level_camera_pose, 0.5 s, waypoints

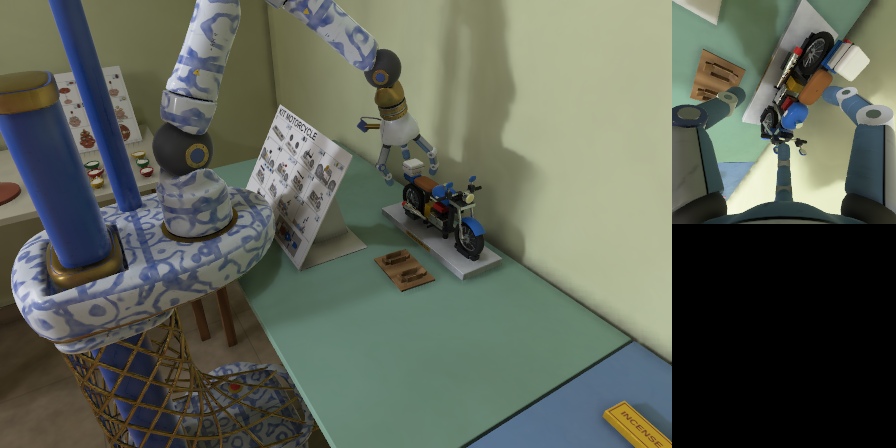R 159 464 953, 29 94 16, 83 -33 45, 96, tips 0 -56 147, 49 28 147, -49 28 147. Base. Camera 674, -2 54 84, 100 3 0
R540616488529594516583467545096t500500500i500500500m500500500 B500500500

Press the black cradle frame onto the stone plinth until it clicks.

R525586483511599507587487547097i500501500
